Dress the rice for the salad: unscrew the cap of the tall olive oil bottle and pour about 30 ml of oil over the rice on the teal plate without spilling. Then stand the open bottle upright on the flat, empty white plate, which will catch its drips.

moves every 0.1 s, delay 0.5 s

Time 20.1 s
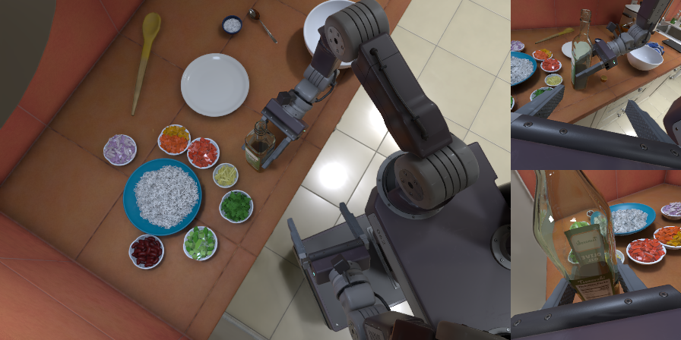C577 R500764321441550437427500569062e547667353 L535732280475554580596500529110e565633221

R501483499
R501490499
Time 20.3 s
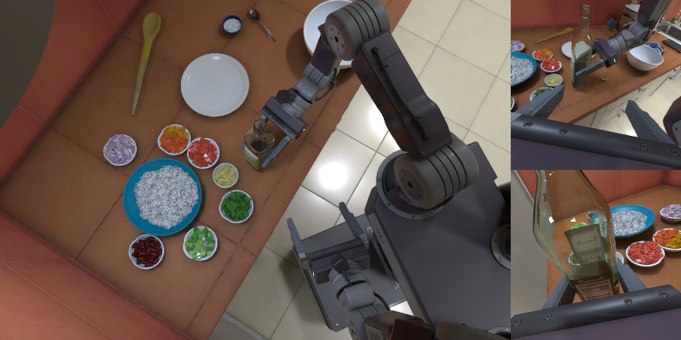C577 R500761321441550437427500569062e547665353 L534732280475554580596500529110e565632221

R501495500
hold
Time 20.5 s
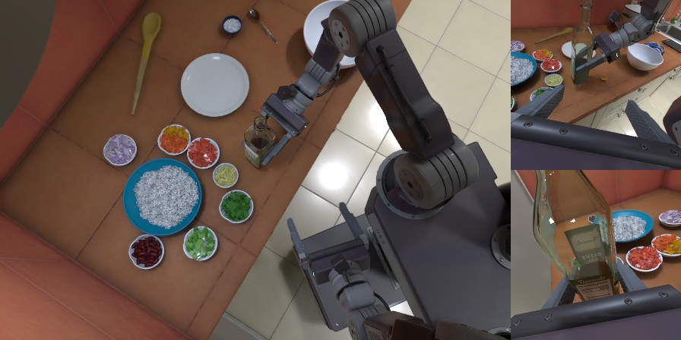C577 R500755321441551437428500569062e547660352 L535732280475554580596500529110e565632221

L501499499
hold
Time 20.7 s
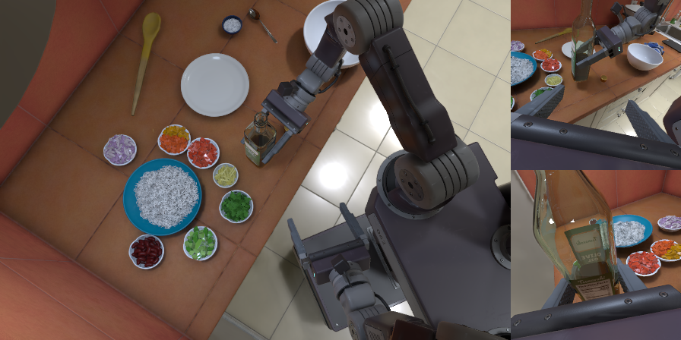C577 R500750321441550437427500569062e548655350 L535732280475554580596500529110e565632221

R501498497499500500500
R500497495498500498500
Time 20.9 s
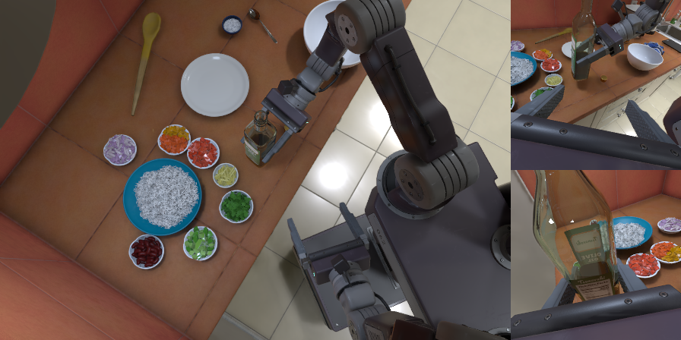C577 R500749321441550437427500569062e548653350 L535732280475554580596500529110e565632221

R498496490495500495500
R496495484492500491500
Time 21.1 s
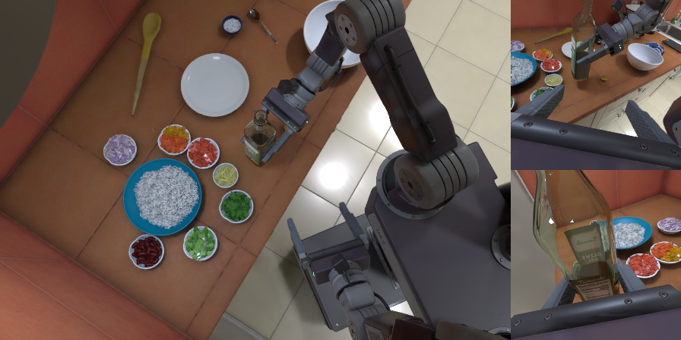C577 R500749321441550437427500569062e549653350 L535732280475554580596500529110e565632221

R493495478488500487500
R491494472485500484500
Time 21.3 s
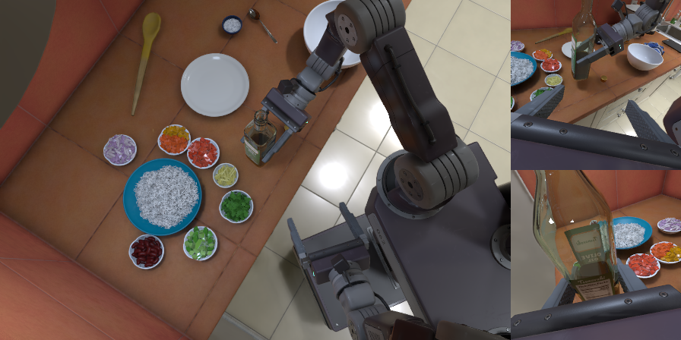C577 R500749321441550437427500569062e549653350 L535732280475554580596500529110e565632221

R490494468482500482500
R489494465481500481500
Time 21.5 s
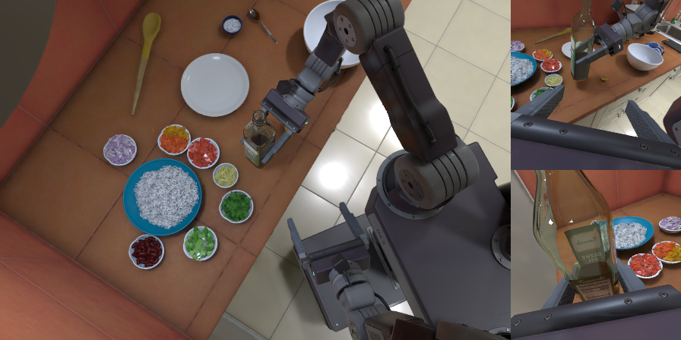C577 R500749320442550436427504569062e548653349 L535732280475554580596500529110e565632221

R488495464481500480500
R488496463481500480500
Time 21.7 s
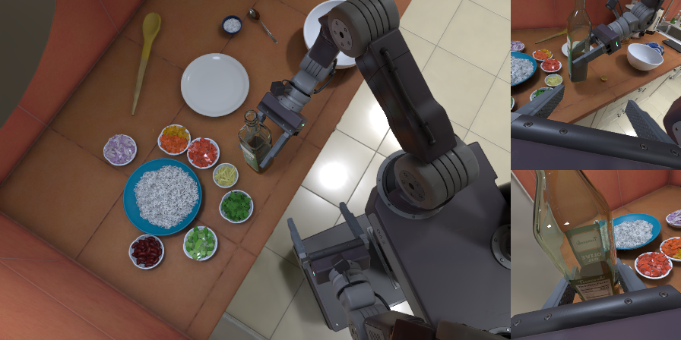C577 R498748316446550432428515568062e546653348 L535732280475554580596500529110e565632221

R487497461482500481500
R486498460482501481500
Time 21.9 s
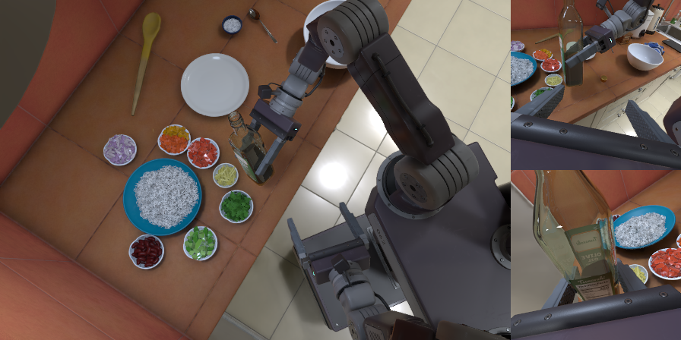C577 R496747310453548426431532565062e541654345 L535732280475554580596500529110e565632221

R484499458482501481500
R483501457483501482500
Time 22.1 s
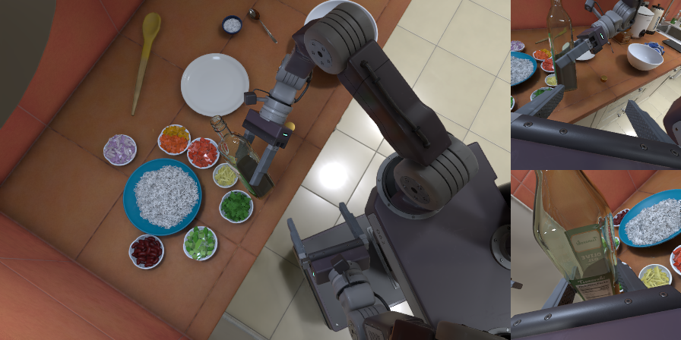C577 R493746302460543419437551558062e536656343 L534732280475554580596500529110e565632221

R483503456484500484500
R483504456485500485500
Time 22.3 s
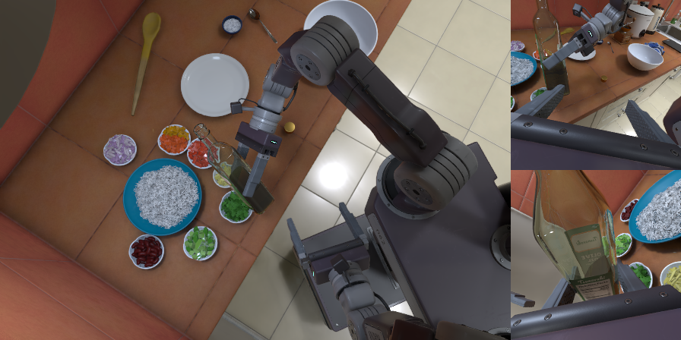C577 R490746294466537413446568550062e531660339 L534732280475554580596500529110e565632221

R484505460488501487500
R486505467491501490500
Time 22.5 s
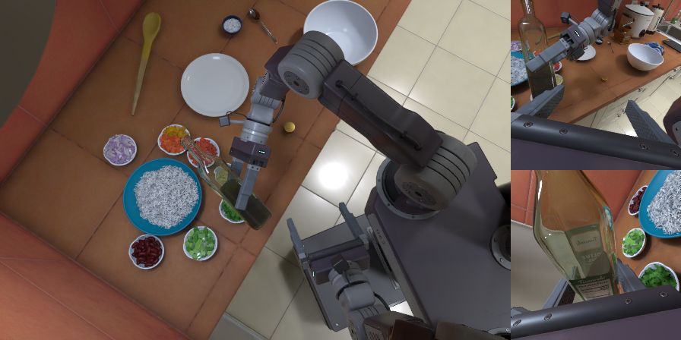C577 R487746286471529409457581540062e526665335 L534732280475554580596500529110e565632221

R490504476493501493500
R494502485495501495500
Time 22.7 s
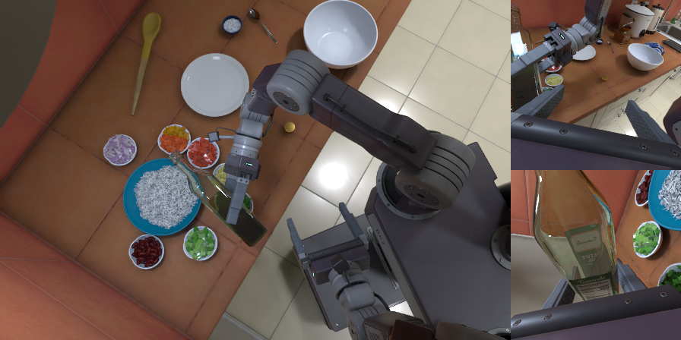C577 R483747276475521406469591529062e521671330 L534732280475554580596500529110e565632221

R498500492
hold
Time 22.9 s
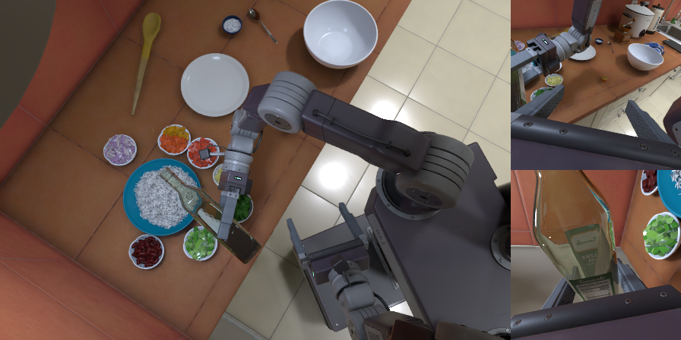C577 R479748267478514403479596518062e517678324 L534732280475554580596500529110e565632221

hold
R501498500500500500500
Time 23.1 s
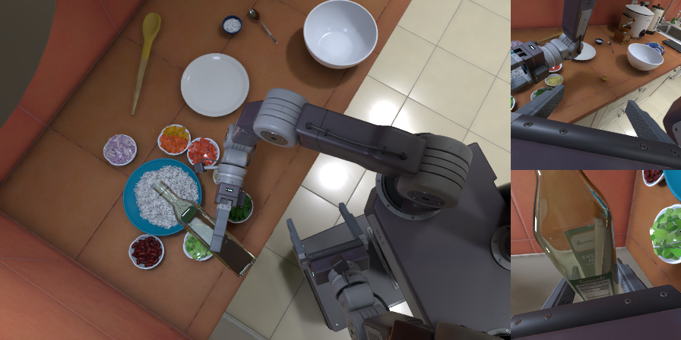C577 R476750260478509403487598512062e514684318 L534732280475554580596500529110e565632221

hold
hold
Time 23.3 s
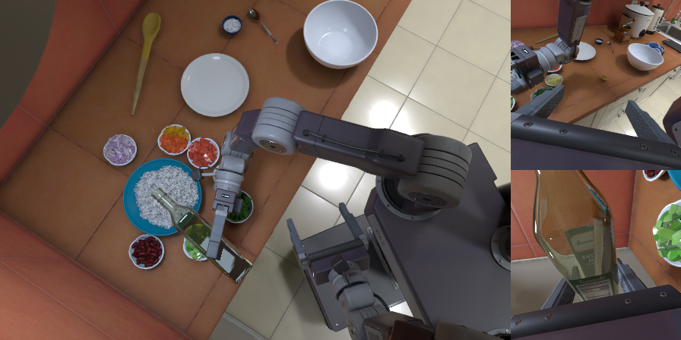C577 R475751257478507403490599509062e513687315 L534732280475554580596500529110e565632221

hold
hold
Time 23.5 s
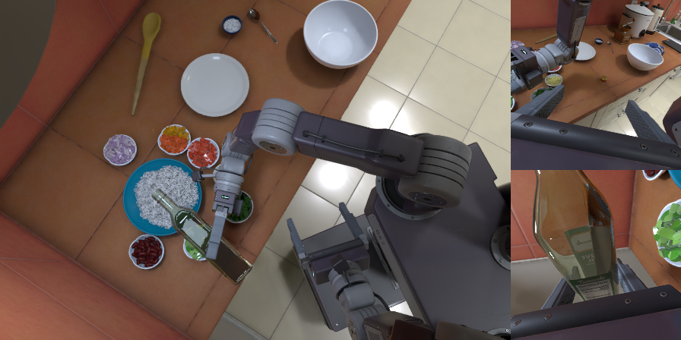C577 R474751257478507403490599509062e513687315 L534732280475554580596500529110e565632221

hold
hold
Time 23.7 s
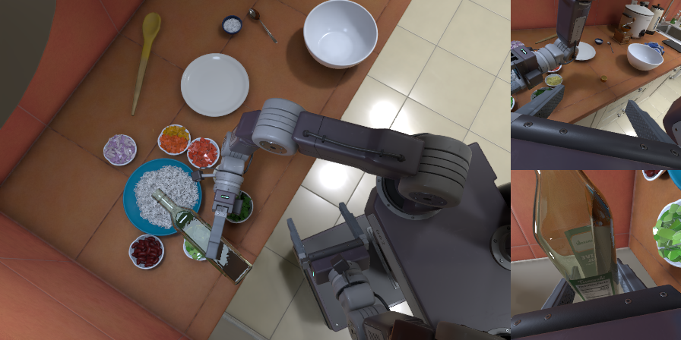C577 R474751257478507403490599509062e513687315 L534732280475554580596500529110e565632221

hold
hold
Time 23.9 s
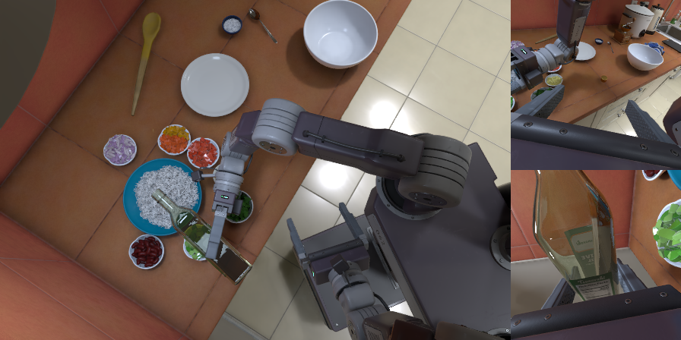C577 R474751257478507403490599509062e513688315 L534732280475554580596500529110e565632221

hold
hold
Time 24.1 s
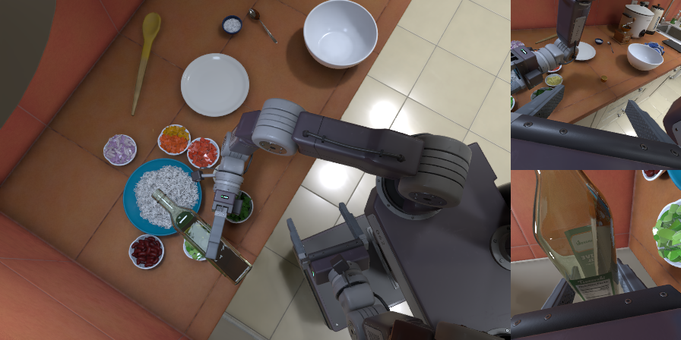C577 R474751257478507403490599509062e513688315 L534732280475554580596500529110e565632221

hold
hold
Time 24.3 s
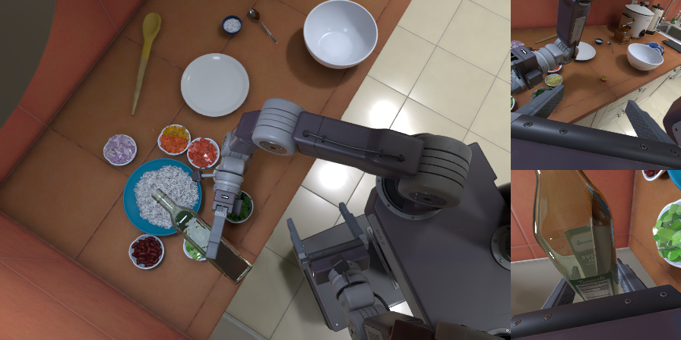C577 R474751257478507403490599509062e513687315 L534732280475554580596500529110e565632221

hold
R502498499498500499500
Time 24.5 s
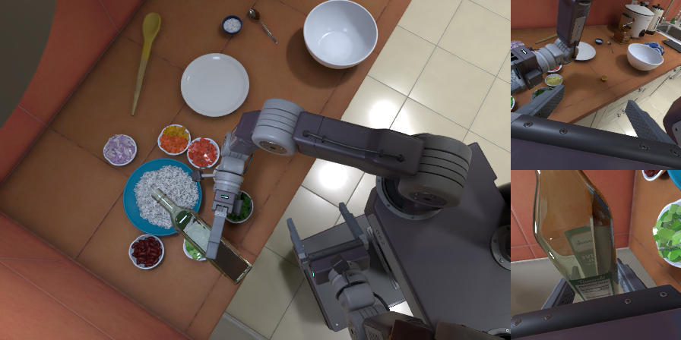C577 R474751257478507403490599509062e513687315 L534732280475554580596500529110e565632221

R502498499497500497500
R501497500496500495500
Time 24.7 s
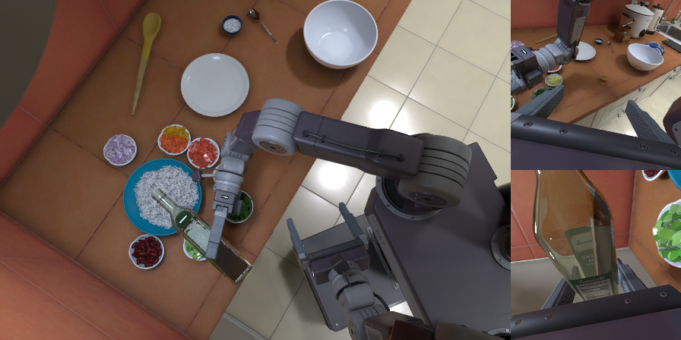C577 R474751257478507403490599509062e513688315 L534732280475554580596500529110e565632221

R501497500495500495500
R502497499495500495500
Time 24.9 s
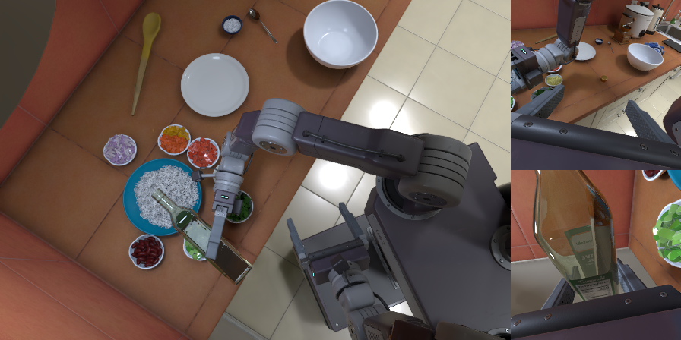C577 R474751257478507403490599509062e513688315 L534732280475554580596500529110e565632221

R502497499496501496500
R502497499497500497500
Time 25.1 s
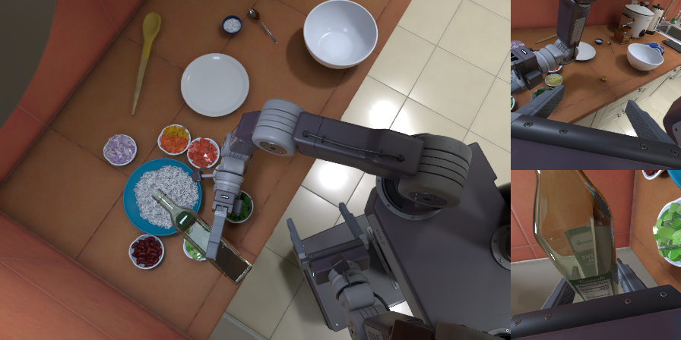C577 R474751257478505403492599507062e513688315 L534732280475554580596500529110e565632221

R502498500498500498500
hold
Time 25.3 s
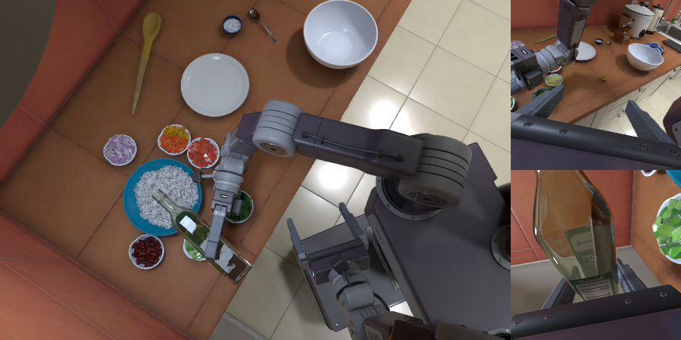C577 R474750257478503402496600504062e514690315 L534732280475554580596500529110e565632221

hold
hold
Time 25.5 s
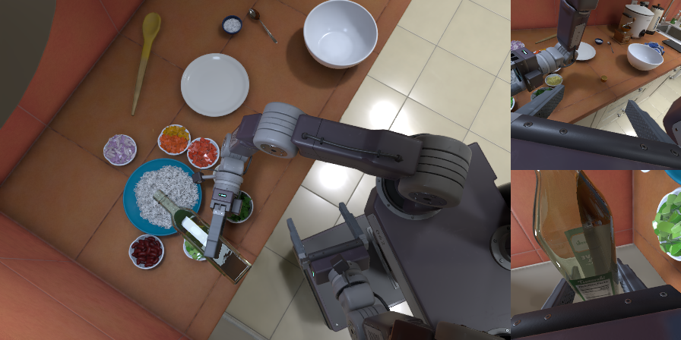C577 R474750257478500402500600500062e514692315 L534732280475554580596500529110e565632221

hold
hold
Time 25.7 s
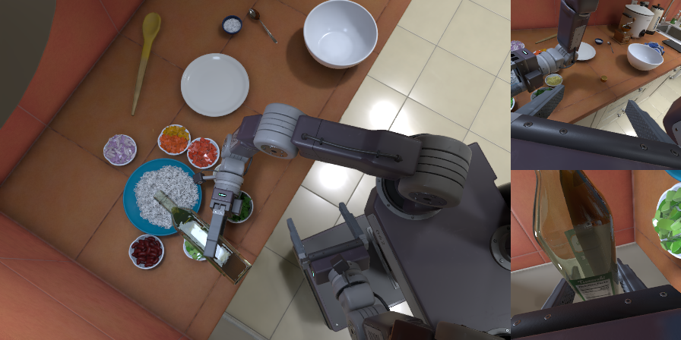C577 R474750257478499402502600498062e514693315 L534732280475554580596500529110e565632221

R501497499500500500500
hold
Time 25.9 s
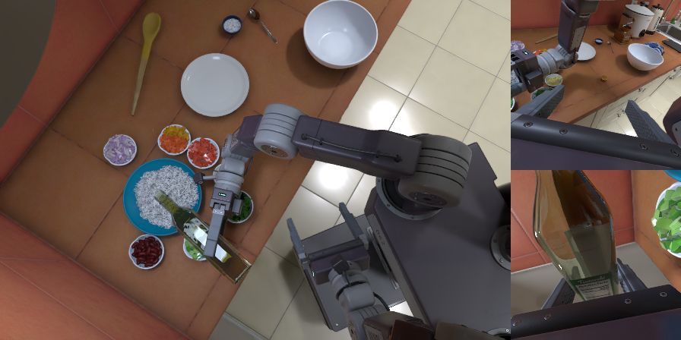C577 R474750257478498403503600498062e514693315 L534732280475554580596500529110e565632221

R502498499
hold
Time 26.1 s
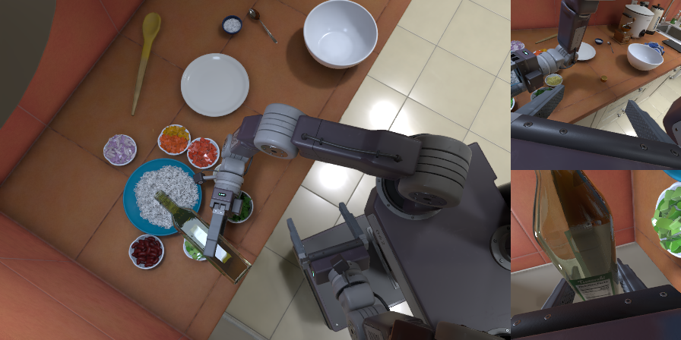C577 R474750257478498402502600498062e514693315 L534732280475554580596500529110e565632221

hold
hold
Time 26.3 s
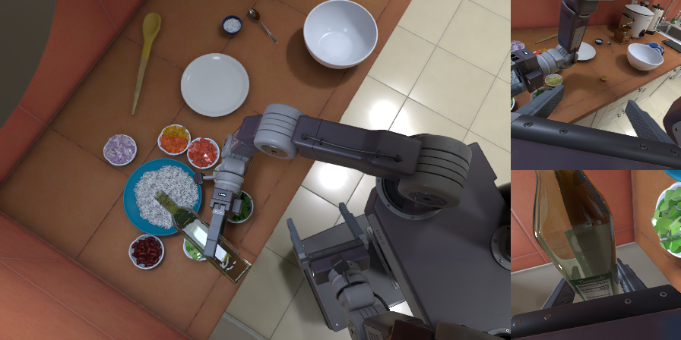C577 R474750257478498402503600498062e514693315 L534732280475554580596500529110e565632221

R502498499500500500500
hold
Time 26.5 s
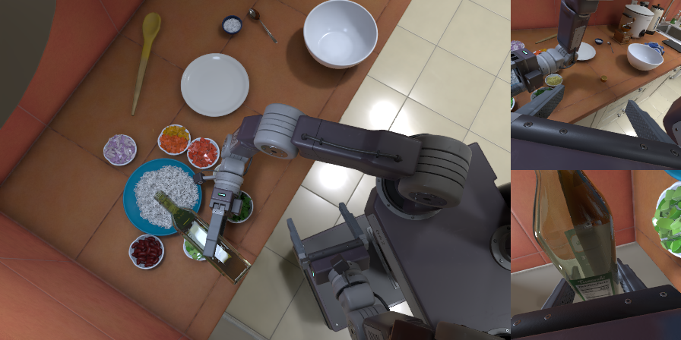C577 R474750257478498402503600497062e514693315 L534732280475554580596500529110e565632221

hold
R501498500
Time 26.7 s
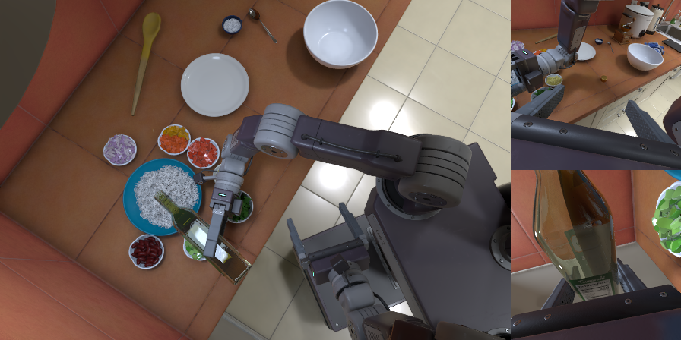C577 R474750257478498403503600497062e514693315 L534732280475554580596500529110e565632221

hold
hold
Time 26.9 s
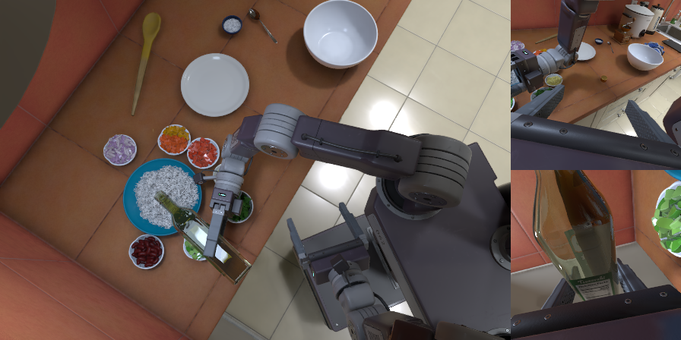C577 R474750257478498403503600497062e514693315 L534732280475554580596500529110e565632221

hold
R502498499504500504500
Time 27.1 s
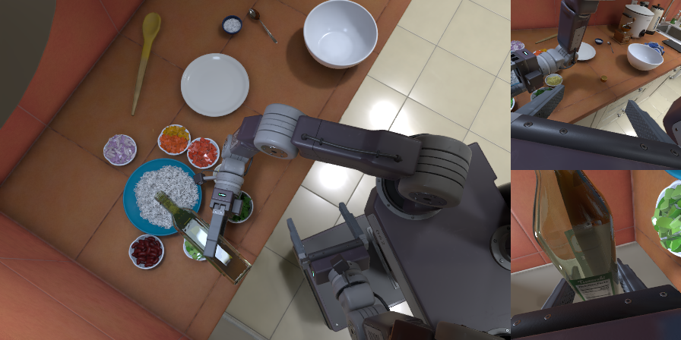C577 R474750257478498403503600497062e514693315 L534732280475554580596500529110e565632221

R502499499508500509500
R502500499511500513500
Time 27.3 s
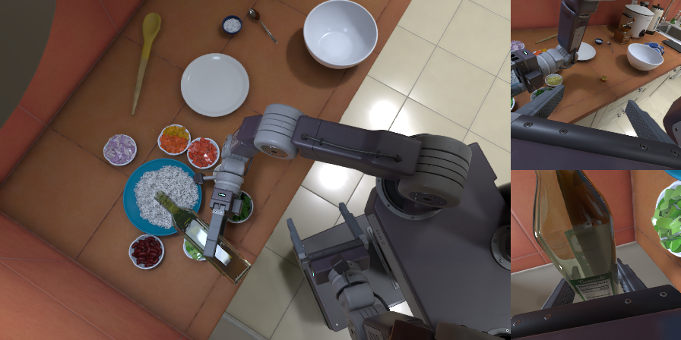C577 R474750257478498403503600497062e514693315 L534732280475554580596500529110e565632221

R502500500513499514500
R501500500513499513500
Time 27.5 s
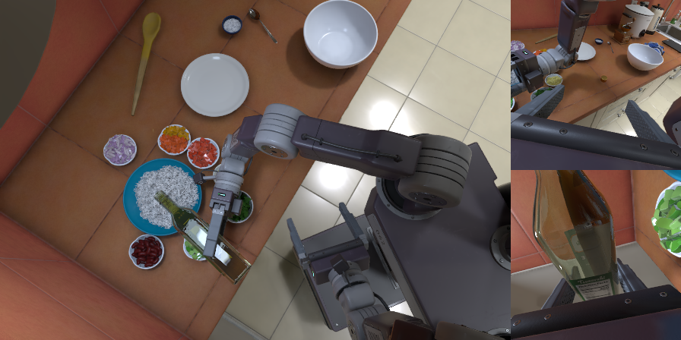C577 R474750257478498403503600497062e514693315 L534732280475554580596500529110e565632221

R501500500510500511500
R502499499507500508500
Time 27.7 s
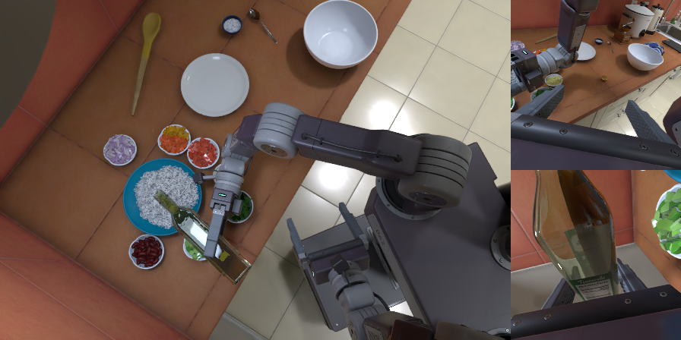C577 R474750257478501403499600501062e514692315 L534732280475554580596500529110e565632221

R502499499504500505500
R501498500
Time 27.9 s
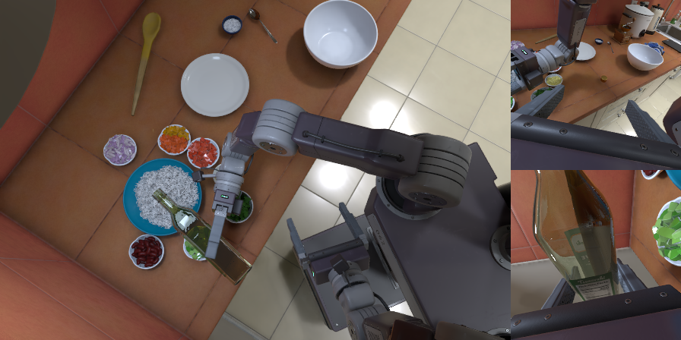C577 R474751257477507403489599510062e513689315 L534732280475554580596500529110e565632221

hold
hold
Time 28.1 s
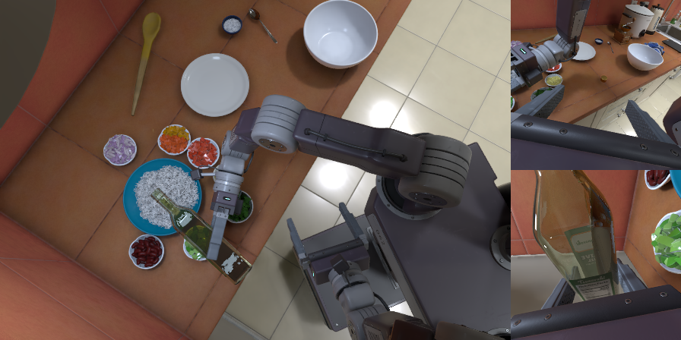C577 R474751257477514404480596519062e513684315 L534732280475554580596500529110e565632221

hold
hold
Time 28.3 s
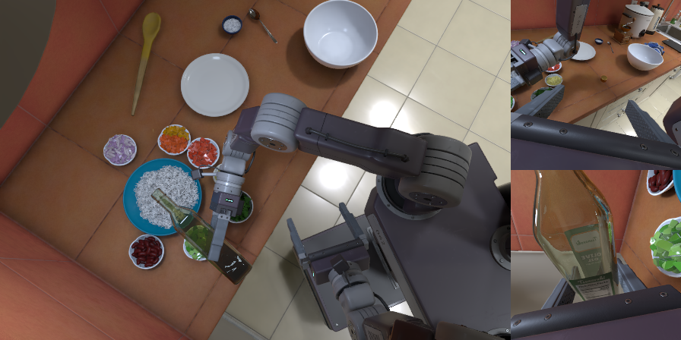C577 R474752257476517404475594523062e513681315 L534732280475554580596500529110e565632221

hold
R502497499
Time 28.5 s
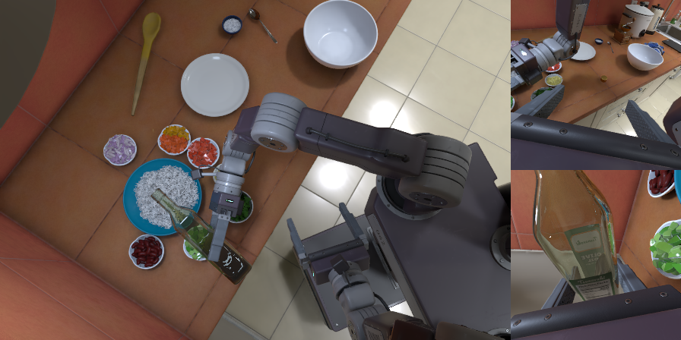C577 R474752257476517405474594524062e513680315 L534732280475554580596500529110e565632221

hold
hold
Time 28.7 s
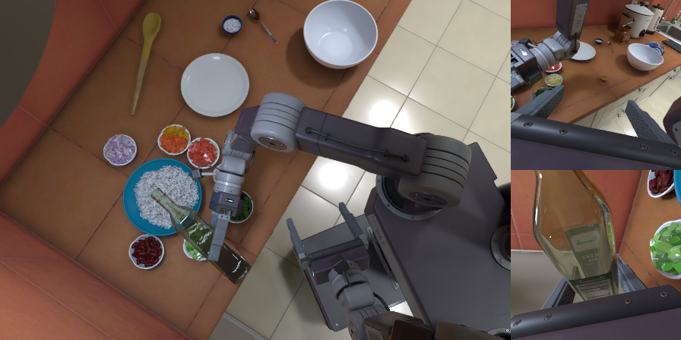C577 R474752257476517405474594524062e513680315 L534732280475554580596500529110e565632221

R502498500
hold
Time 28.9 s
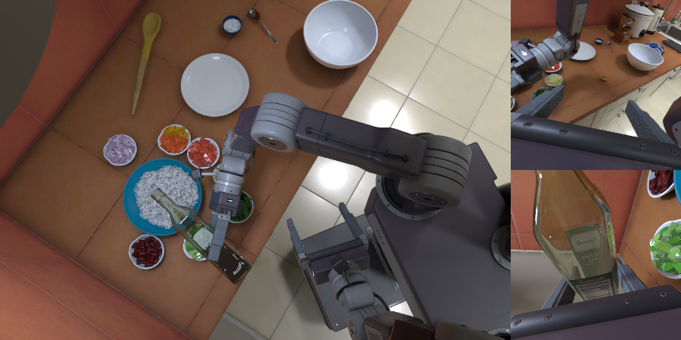C577 R474752257476517405474594524062e513680315 L534732280475554580596500529110e565632221

hold
hold
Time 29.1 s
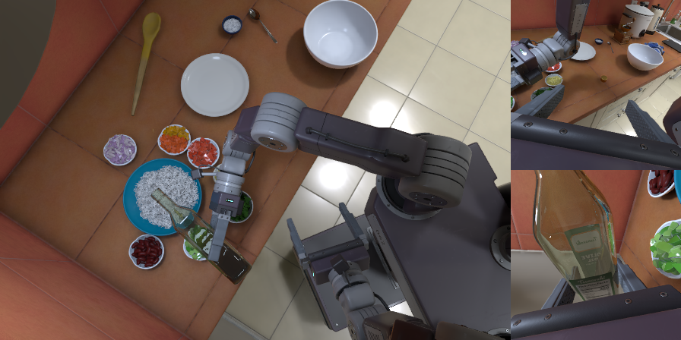C577 R474751257476517405474594524062e513680315 L534732280475554580596500529110e565632221

R502497504502500502500
R502495510504500504500
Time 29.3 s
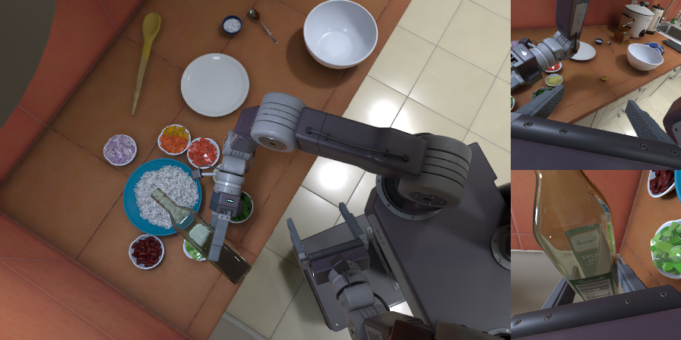C577 R474751257476517405474594524062e513680315 L534732280475554580596500529110e565632221

R501493519507500508500
R499491529511501512500
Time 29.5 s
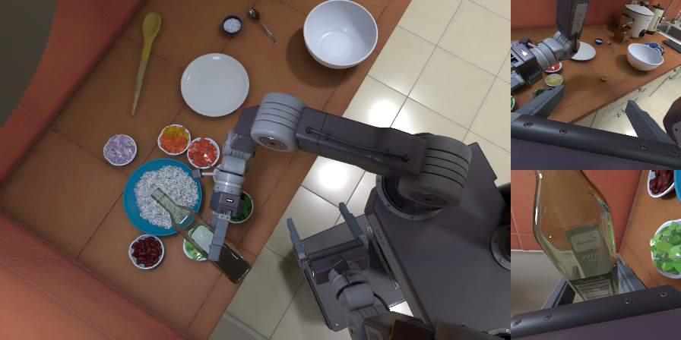C577 R474751257476517405474594524062e513680315 L534732280475554580596500529110e565632221

R498490539515503516500
R498489547517505518500
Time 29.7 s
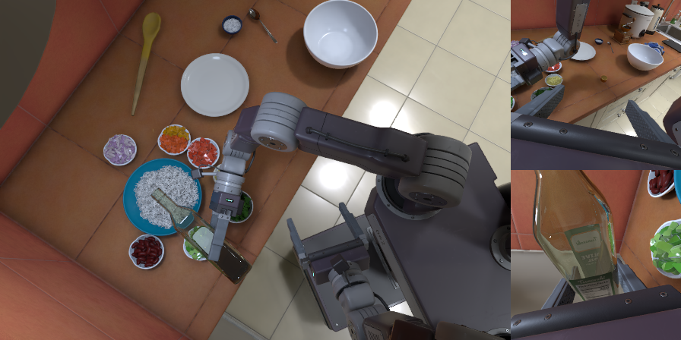C577 R474751258476518405474594524062e513680315 L534732280475554580596500529110e565632221

R497490552518507518500
R496492554519508517500
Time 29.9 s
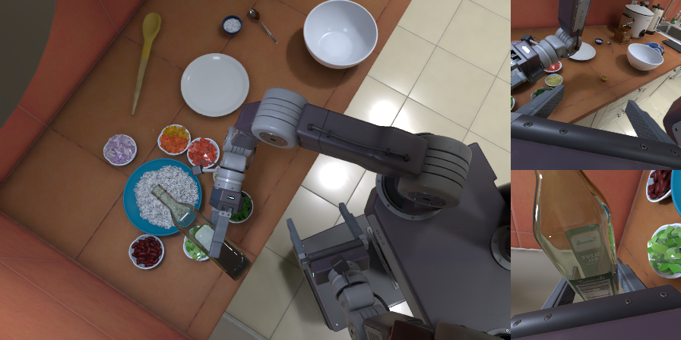C577 R474751260475520405470591528062e513678316 L534732280475554580596500529110e565632221

R496494555519508516500
R496496557518509515500
